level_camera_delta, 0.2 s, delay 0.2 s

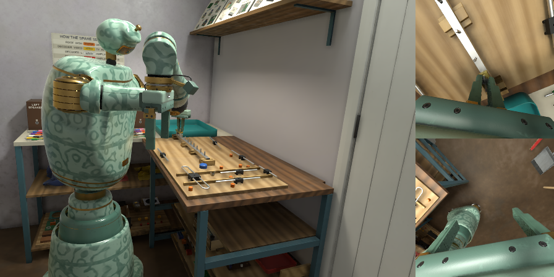R -114 169 692, 0 100 0, -13 0 -99, 110. L -147 348 1707, 0 100 1, -94 0 35, 12. Base. Camera 440, 1 23 97, 100 -6 0

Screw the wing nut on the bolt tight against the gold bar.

R499500500 L499500500500460501530 B500500500
